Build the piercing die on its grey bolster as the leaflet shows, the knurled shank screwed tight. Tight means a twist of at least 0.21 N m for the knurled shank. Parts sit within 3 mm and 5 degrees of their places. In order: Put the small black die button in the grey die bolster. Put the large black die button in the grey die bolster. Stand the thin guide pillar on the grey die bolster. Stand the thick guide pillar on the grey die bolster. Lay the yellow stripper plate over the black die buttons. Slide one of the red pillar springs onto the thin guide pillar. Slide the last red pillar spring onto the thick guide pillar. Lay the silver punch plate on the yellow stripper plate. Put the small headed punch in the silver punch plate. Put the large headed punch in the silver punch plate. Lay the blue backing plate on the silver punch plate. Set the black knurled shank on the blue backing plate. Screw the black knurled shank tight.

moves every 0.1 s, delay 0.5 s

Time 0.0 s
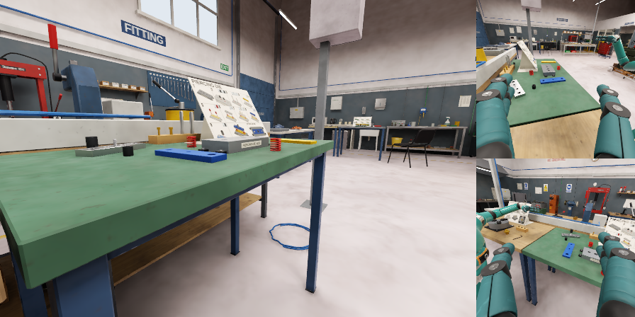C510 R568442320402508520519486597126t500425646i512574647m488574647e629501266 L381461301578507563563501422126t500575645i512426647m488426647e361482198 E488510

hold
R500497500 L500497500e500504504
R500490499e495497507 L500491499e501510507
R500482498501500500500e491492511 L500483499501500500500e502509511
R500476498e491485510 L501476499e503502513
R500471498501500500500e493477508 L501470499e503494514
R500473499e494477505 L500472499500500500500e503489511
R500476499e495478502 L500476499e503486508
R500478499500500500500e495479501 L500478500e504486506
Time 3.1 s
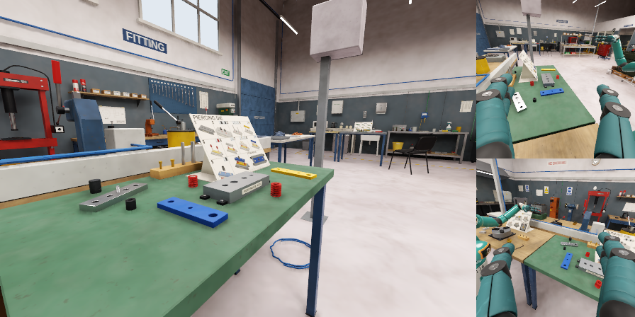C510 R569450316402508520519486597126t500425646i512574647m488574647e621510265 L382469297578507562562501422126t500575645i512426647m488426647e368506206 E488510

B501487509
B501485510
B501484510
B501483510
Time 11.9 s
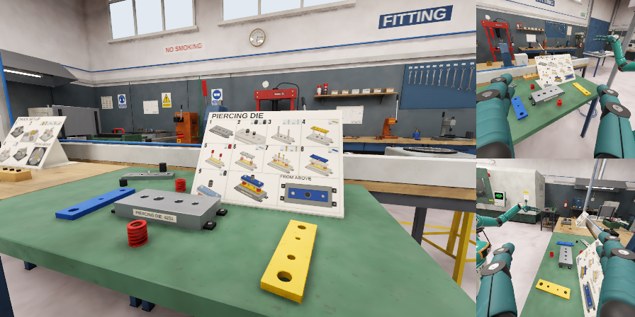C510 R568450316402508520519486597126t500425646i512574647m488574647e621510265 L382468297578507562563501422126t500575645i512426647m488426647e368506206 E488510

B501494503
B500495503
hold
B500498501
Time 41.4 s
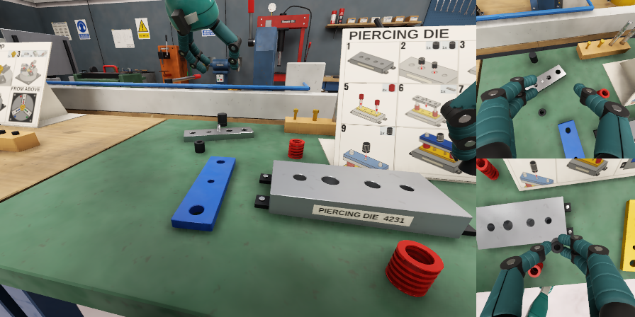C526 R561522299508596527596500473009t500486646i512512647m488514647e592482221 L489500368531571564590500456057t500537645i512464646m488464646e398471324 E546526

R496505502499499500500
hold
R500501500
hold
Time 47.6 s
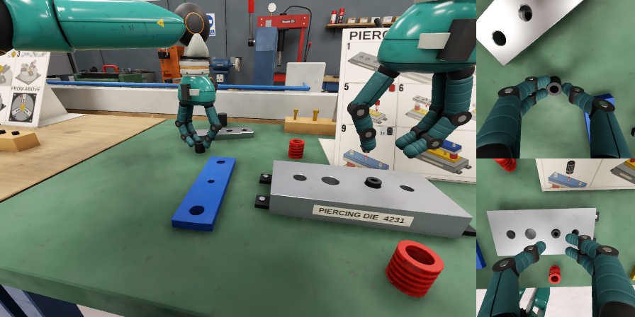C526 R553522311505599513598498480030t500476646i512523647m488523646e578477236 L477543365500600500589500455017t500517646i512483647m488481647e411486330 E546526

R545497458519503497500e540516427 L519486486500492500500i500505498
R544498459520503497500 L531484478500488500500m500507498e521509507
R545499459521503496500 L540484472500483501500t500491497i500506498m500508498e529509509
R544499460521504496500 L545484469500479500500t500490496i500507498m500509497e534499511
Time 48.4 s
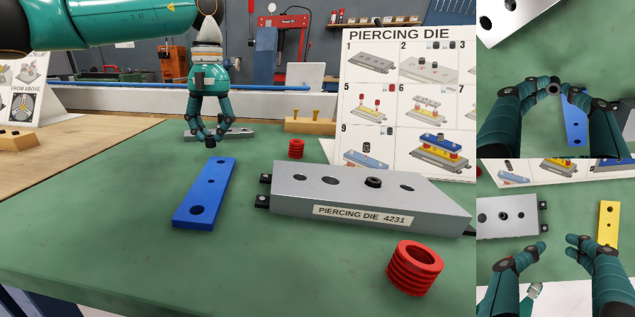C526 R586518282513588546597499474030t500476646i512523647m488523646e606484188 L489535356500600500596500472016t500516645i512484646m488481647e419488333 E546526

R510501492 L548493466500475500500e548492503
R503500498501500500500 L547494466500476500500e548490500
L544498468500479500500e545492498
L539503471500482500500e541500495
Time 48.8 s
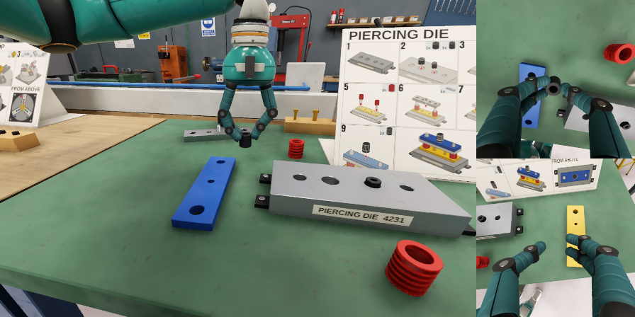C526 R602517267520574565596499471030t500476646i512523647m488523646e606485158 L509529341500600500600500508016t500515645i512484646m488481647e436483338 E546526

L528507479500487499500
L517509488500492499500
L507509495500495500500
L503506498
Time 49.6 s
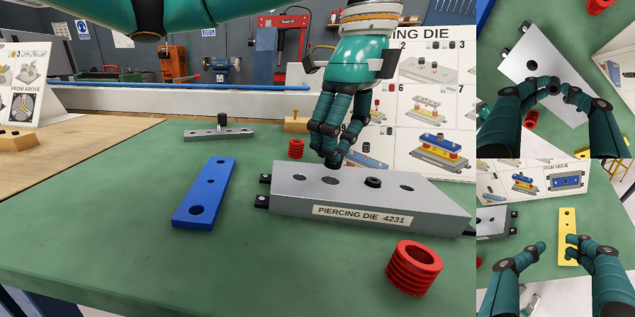C526 R604517265521572567595500470030t500476646i512523647m488523646e605484153 L538531320499600500584501555016t500515645i512484646m488481647e466482335 E546526

L500500500
L499501499499500500500
L497503497
L497503496499500499500
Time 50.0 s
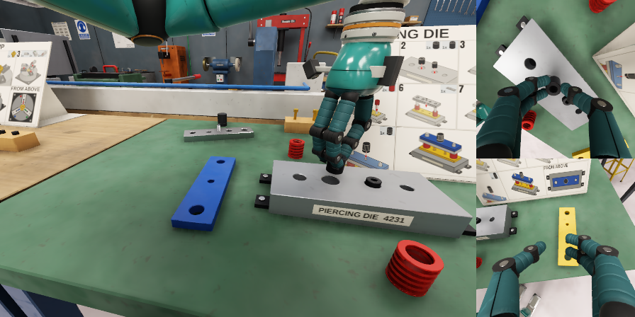C526 R604517265521572567595500470030t500476646i512523647m488523646e605484153 L538531320500600500584500555016t500515645i512484646m488481647e466483335 E546526

L497503497
L497503497499500500500
L497503497499500500500
L498504498
L499504499
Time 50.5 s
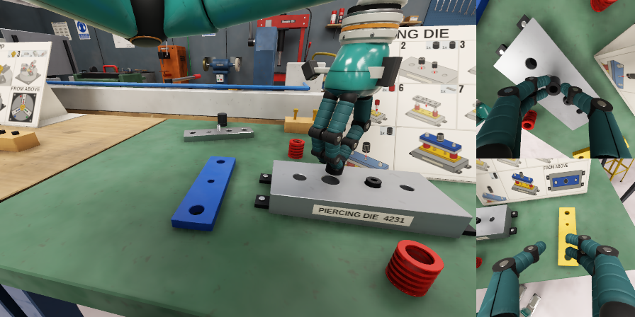C526 R604517265521572567595500470030t500476646i512523647m488523646e605484153 L537532319500600499584500555016t500515645i512484646m488481647e465483336 E546526

L500505499
L500505500
L500506500
L500505500
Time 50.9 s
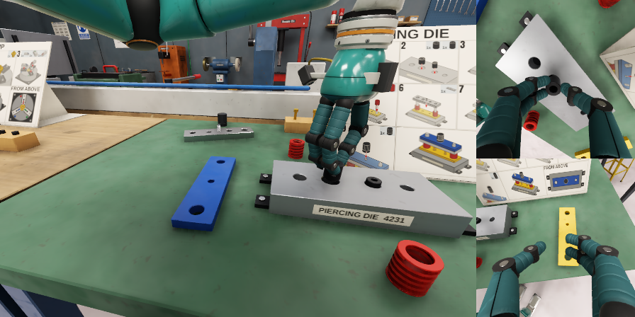C526 R604517265521572567595500470030t500476646i512523647m488523646e605484153 L536533317501600498584500555016t500515645i512484646m488481647e463484336 E546526

L500503500
hold
hold
hold
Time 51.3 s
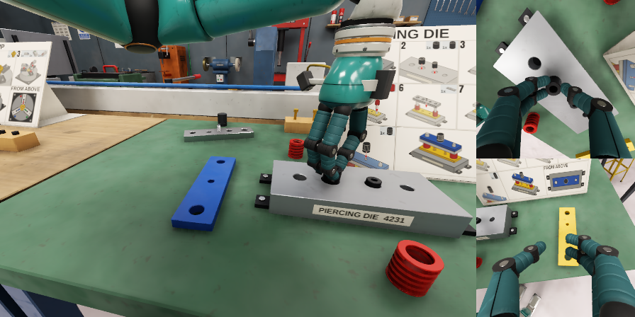C526 R604517265521572567595500470030t500476646i512523647m488523646e605484154 L536536317501600498584500555016t500515645i512484646m488481647e463486335 E546526

L500500500t500495498i500504499m500505498
Lt500501500i500501500m500501500
Lt500501500i500499500m500498500
L500499500t500502500i500497500m500497500
L500496500t500503500i500496500m500496500
L500492500t500506500i500495500m500496500
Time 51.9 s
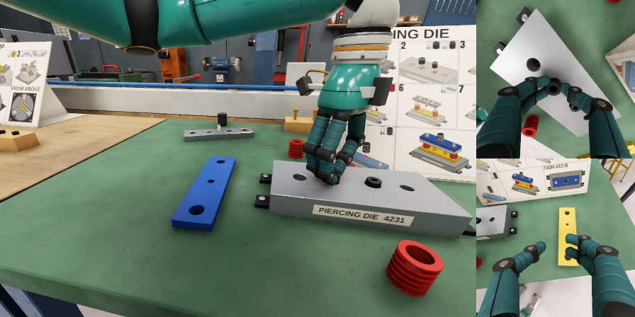C526 R604517265521572567595500470030t500476646i512523647m488523646e605484153 L536537317501600498584500555016t500516645i512484646m488481647e463486335 E546526

L500485500m500499500
L499479501
L499479501
L500483500
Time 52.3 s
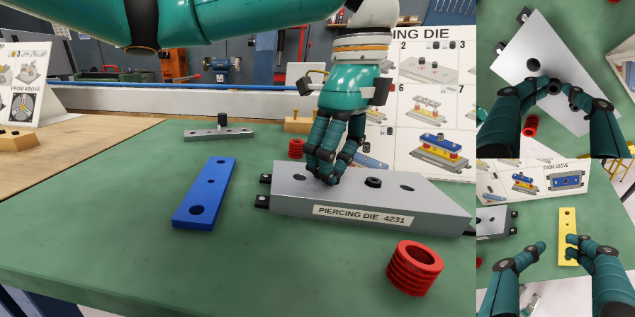C526 R604517265521572567595500470030t500476646i512523647m488523646e605484154 L536537317501600498584500555020t500518646i512482646m488479647e463486335 E546526

L500491500
L500497500
hold
hold
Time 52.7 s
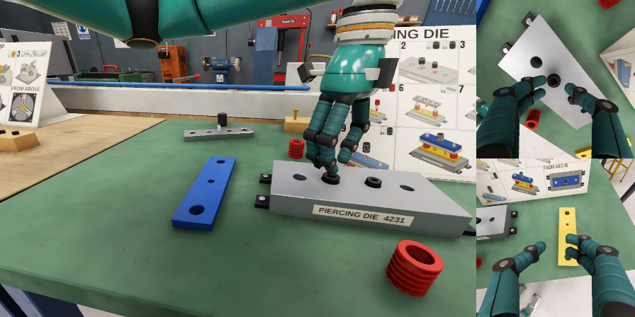C526 R604517265521572567595500470030t500476646i512523647m488523646e605484154 L536530318501600498584500555029t500523646i512478646m488477647e463482336 E546526

B503500495
B511501481
B523502463
R503502502 L503502502499500500500 B532503449
B535503444
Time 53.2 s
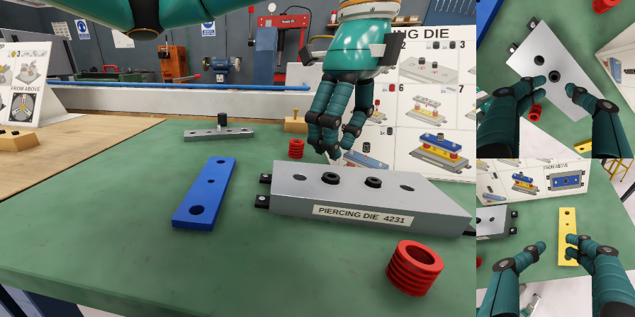C526 R604518265521572567595500470030t500476646i512523647m488523646e605484153 L535526318501600498584500555029t500524646i512478646m488477647e464481336 E546526

B533502447
B525502459
B513501477
hold
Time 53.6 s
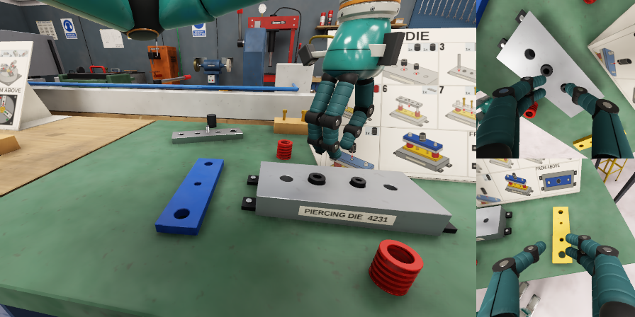C526 R604517265521571567595500470030t500476646i512523647m488523646e605484154 L536526318501600498584500555029t500524646i512477646m488477647e464481336 E546526

hold
hold
L500500500
hold
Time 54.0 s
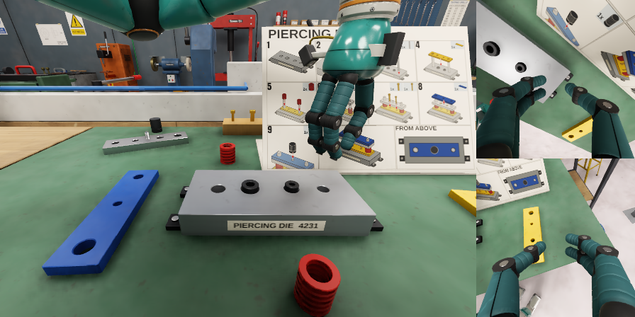C526 R604518265521572566595500470030t500476646i512523647m488523646e604484153 L536526317501600497584501555029t500524646i512478646m488477647e464481336 E546526

hold
hold
L491497502501503501500t500504500i500496500m500496500
L480493506503507502500
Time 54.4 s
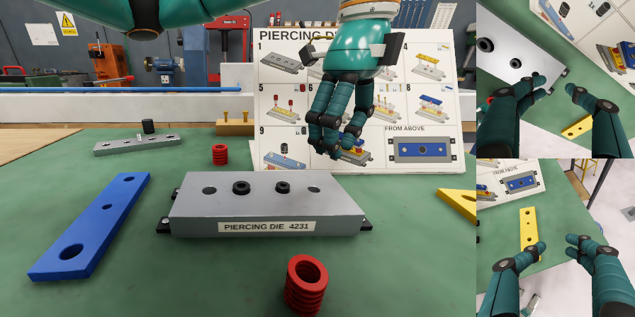C526 R604517265521571567595500470030t500476646i512523647m488523646e605484154 L536526318501600497584500555029t500524646i512478646m488477647e464481336 E546526

L466488512506513503500m500497500e471477507
L455483517508518504500e461470508
L449479522510522504500e453471505
L447480525511525504500
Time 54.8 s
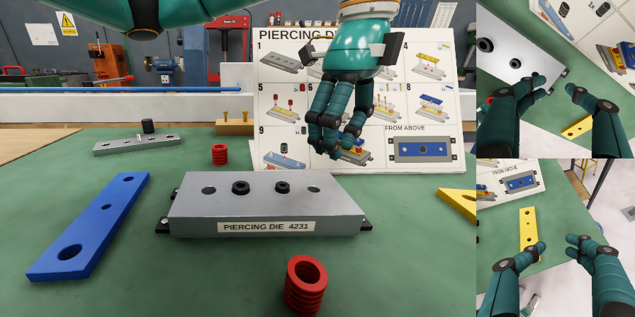C526 R604518265521572567595500470030t500476646i512523647m488523646e605484153 L535526318501600497584500554029t500524646i512477646m488477647e463480337 E546526

L450477530512527503500
L454480533512527502500
L458481536513528501500
L463482539513527499500
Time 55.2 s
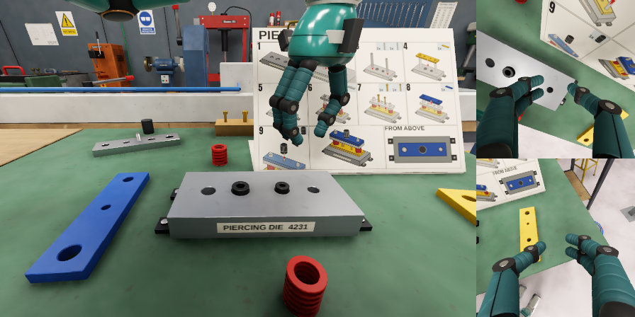C526 R604518265521572567595500470030t500476646i512523647m488523646e605484153 L519520324497600508594500535037t500527646i512474647m488474647e447470339 E546526

L469484543513527497500
L475486547512527496500
L484489551512528495500
L493494554512528494500
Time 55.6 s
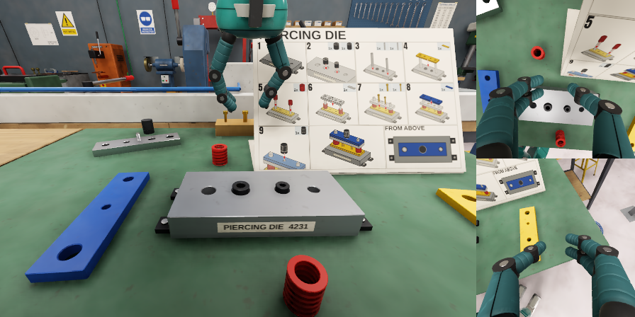C526 R604518265521572567595500470030t500476646i512523647m488523646e605484153 L499511337502596527600500496037t500527646i512474647m488474647e422459335 E546526

L504501556511528492500
L513508555510527491500
L522517550509526490500
L528524543507525490500
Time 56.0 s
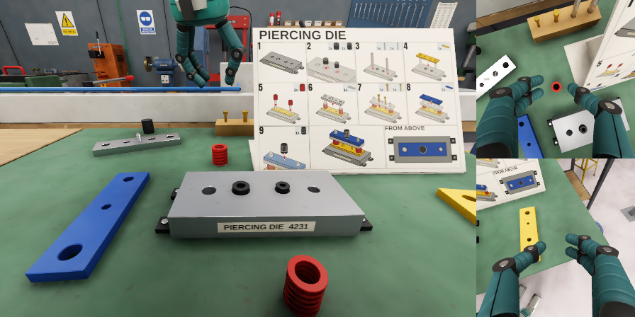C526 R604518265521572567595500470030t500476646i512523647m488523646e605484153 L487504357520589540590500457037t500527646i512474647m488473647e400446322 E546526

L533531536506524490500
L535537529505522490500
L531536520504518491500
L523529511502513493500
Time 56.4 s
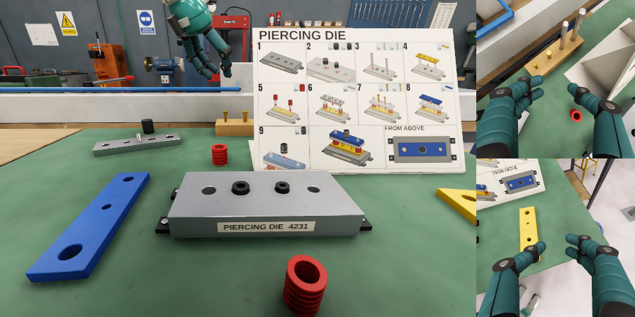C526 R604518265521572567595500470030t500476646i512523647m488523646e605484153 L490505380546579540566500425037t500527646i512474647m488473647e400448322 E546526

L515519504501508496500
L509511501501504498500
L505505500
hold
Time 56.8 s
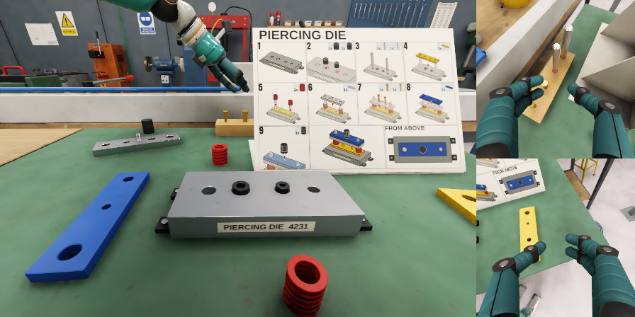C526 R604518265521572566595500470030t500476646i512523647m488523646e605484153 L504518395568568527537500407037t500527646i512474647m488473647e410466331 E546526

L501501500
hold
Lt500498500i500501500m500502500
L504502502t500494500i500505500m500505500
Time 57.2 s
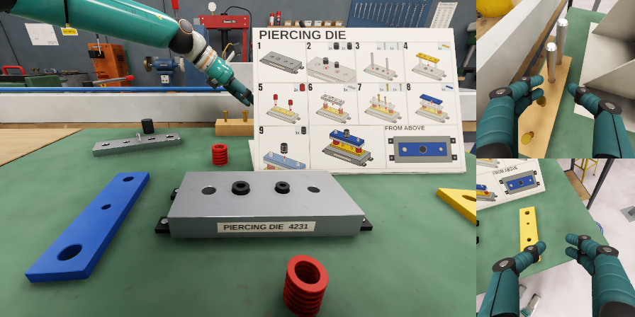C526 R604517265521572567595500470030t500476646i512523647m488523646e605484153 L509525397574564521528500404037t500527646i512474647m488473647e414474333 E546526

L509505506m500505500
L513509508t500494500i500505500m500505500
L515511508t500494500i500505500m500505500
L515511507t500495500i500505500m500505500
L512509505500500500500t500495500i500505500m500505500
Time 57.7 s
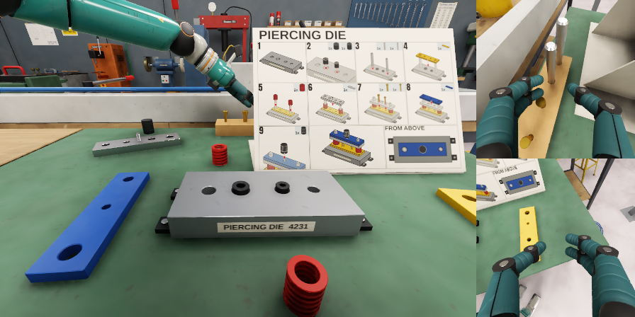C526 R604518265521572567595500470030t500476646i512523647m488523646e605484153 L510525397574564521528500404035t500526646i512474647m488474647e415475333 E546526

L508507503t500495500i500505500m500505500
L505504502t500495500i500505500m500505500
Lt500495500i500505500m500506500
Lt500498499i500501499m500502499
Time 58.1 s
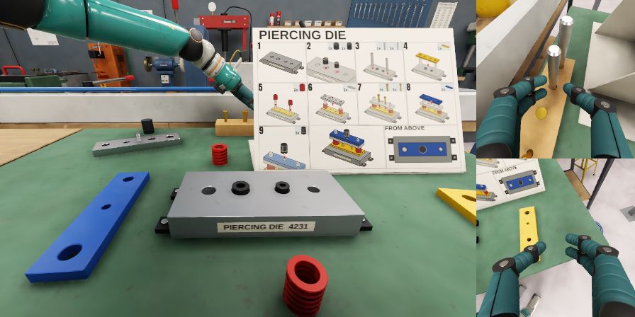C526 R604518265521572566595500470030t500476646i512523647m488523646e605484153 L516529400574564521527500404021t500519646i512480647m488481647e422480335 E546526

L500501500t500492496i500505497m500505497
Lt500487494i500509496m500509496
Lt500485493i500511496m500511496
L500499500i500511496m500511496
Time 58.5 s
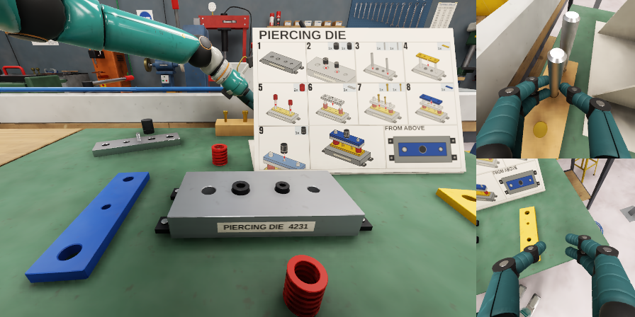C526 R604518265521572567595500470030t500476646i512523647m488523646e605484153 L519531401574564521527500404011t500514646i512485647m488486647e425482336 E546526

L500497500
L500490500
L501480500i500511496
L499469499500501500500
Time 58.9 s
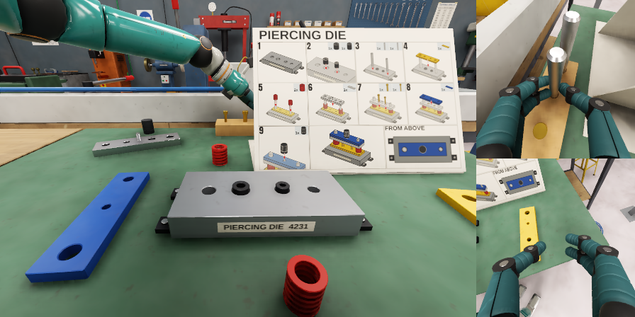C526 R604518265521572567595500470030t500476646i512523647m488523646e605484153 L519531401574564521527500404009t500512645i512486646m488487646e425482336 E546526

L496462497500502501500
L485459491499507503500
L471460483499514505500e482473495
L461463476499519507500
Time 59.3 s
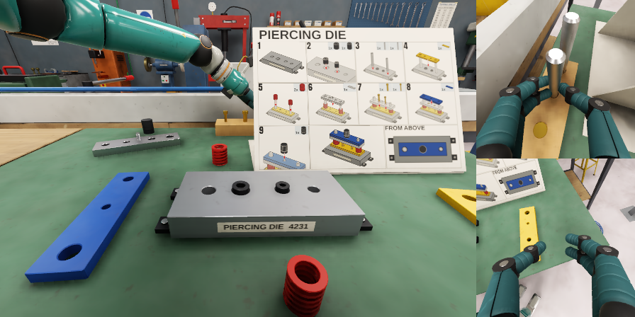C526 R604518265521572567595500470030t500476646i512523647m488523646e605484153 L519529401574564521527500404008t500512645i512486646m488487646e424479336 E546526

L457466470499523508500
L457469465499525509500
L460468462500525509500
L468468458501524508500
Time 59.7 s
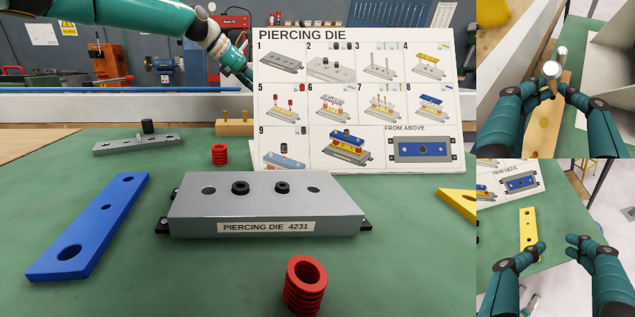C526 R604518265521572567595500470030t500476646i512523647m488523646e605484153 L514513398573567515520500402007t500511645i512486646m488488646e419470335 E546526

L476468453501523507500
L488474447501521505500
L502480443501518503500
L515492442500515502500
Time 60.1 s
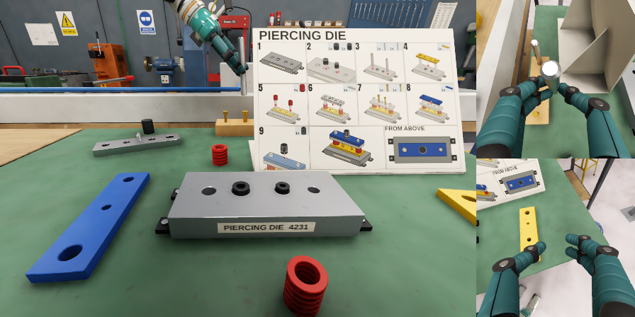C526 R604518265521572567595500470030t500476646i512523647m488523646e605484153 L496500385565575492488500401007t500511645i512486646m488488646e411460331 E546526

L526502444499512500500
L533513448498508497500
L536520452497504495500i500512495m500508497e504506504
L537526455496501494500e506509506
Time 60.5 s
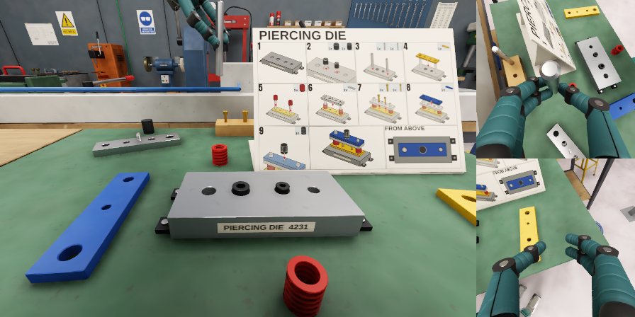C526 R604518265521572567595500470030t500476646i512523647m488523646e605484153 L488488364553581476458501409007t500511645i512486646m488488646e404451326 E546526

L538530457495499493500e508515508
L537533461494497492500e509518509
L537538463494495492500e513525511
L535538466495495492500e515528511
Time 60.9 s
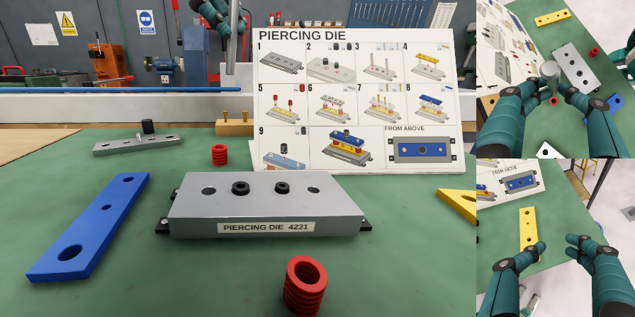C526 R604518265521572566595500470030t500476646i512523647m488523646e605484153 L499490340550580467445501417007t500511645i512486646m488488646e404452326 E546526

L533541468496496492500
L527534474497497494500
L519526482498498496500
L512517490499499498500
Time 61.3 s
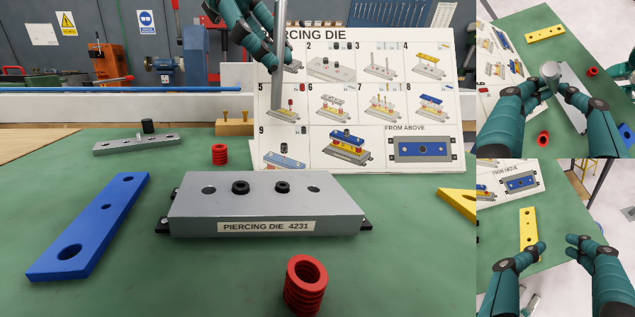C526 R604518265521572567595500470030t500476646i512523647m488523646e605484153 L515503322558573463446500416007t500511645i512486646m488488646e409459330 E546526

L506511494
L503506497
hold
hold
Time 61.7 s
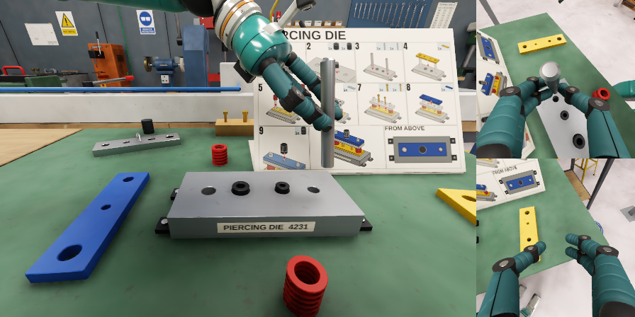C526 R604518265521572566595500470030t500476646i512523647m488523646e605484153 L528518310566565462451500413007t500511645i512486646m488488646e416471334 E546526

hold
L498500501501500501500
L497500502502500502500
L496499502503500503500
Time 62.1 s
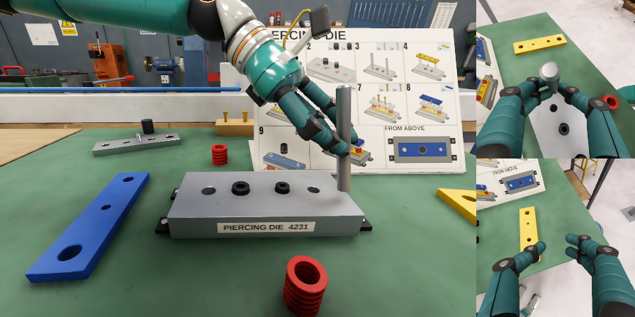C526 R604518265521572567595500470030t500476646i512523647m488523646e605484153 L530522308567564462451500413007t500511645i512486646m488488646e418474334 E546526

L495499502504500504500
L495500502504500505500
L495501503504500505500
L496500503504500504500
L496500502503500504500
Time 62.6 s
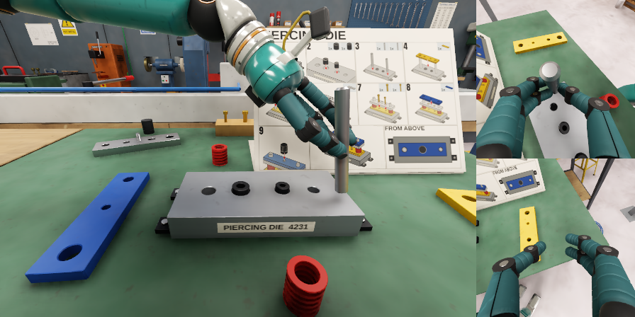C526 R604518265521572567595500470030t500476646i512523647m488523646e605484153 L530523308566566464451501413007t500511645i512486646m488488646e418472334 E546526

L495500502504500504500
L495500502504500504500
L496501501503500503500
L497503501502500503500
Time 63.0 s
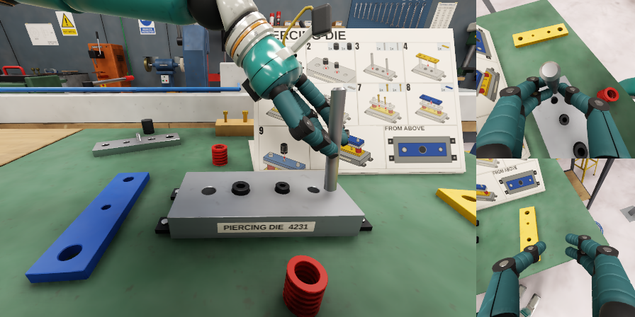C526 R604518265521572567595500470030t500476646i512523647m488523646e605484153 L527523310561572468451503413007t500511645i512486646m488488646e418470335 E546526

L499504501
L500504500
L500505500
L500505500t500488494i500513494
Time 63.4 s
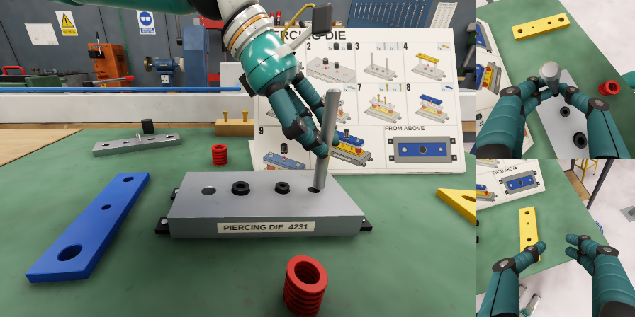C526 R604518265521572567595500470030t500476646i512523647m488523646e605484153 L525523310557577472451504413007t500511645i512486646m488488646e419468335 E546526

L500505500
L500505500
L500505500
L500505500
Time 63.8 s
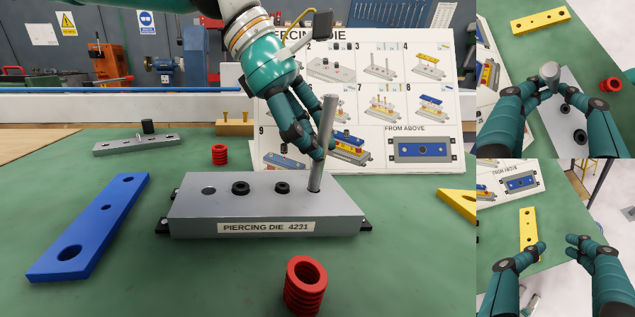C526 R604518265521572567595500470030t500476646i512523647m488523646e605484153 L525525311555579473451505413007t500511645i512486646m488488646e419469335 E546526

L500505500
L499505500
L499505500
L500505500
